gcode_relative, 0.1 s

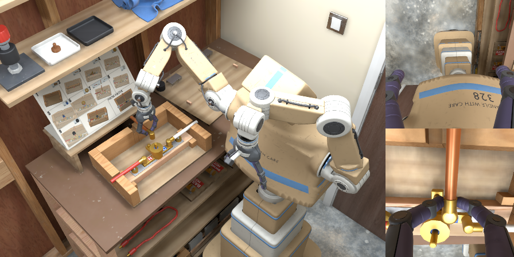R 227 -515 131, -2 -3 -100, -100 5 2, 12, tips 0 -14 145, 0 15 146. L 279 44 396, 0 0 -100, 0 -100 0, 126, tips 0 75 146, 0 -74 147. Base. Camera 914 496 1446, -46 -49 -74, -70 72 -4

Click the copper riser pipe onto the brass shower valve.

T1 G91 G1 X0.7 Y-1.0 Z-0.5 A0.0 B0.0 C0.0 S0.5
